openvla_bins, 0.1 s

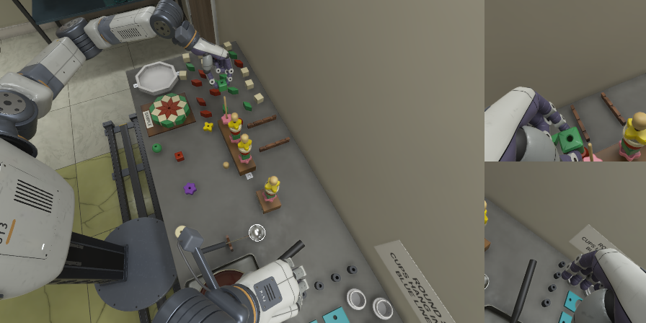R 44 221 443, 1 45 89, 93 -34 16, 70, tips 15 5 124, 21 89 126, 4 90 126, -12 90 121, -28 92 108. L -64 -248 746, 15 76 63, -94 31 -15, 12, tips 15 -27 124, 15 -65 125, 7 -45 63, -10 -43 56, -22 -42 51. Camera 773, -1 -45 -89

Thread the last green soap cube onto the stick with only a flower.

128 128 128 128 128 128 186 128 128 128 128 128 128 128 128 128 128 128 128 128 128 128 129 128 129 128 128 127 0 128 128 128 128 128 128 128 128 128 128 128 128 128 128 128
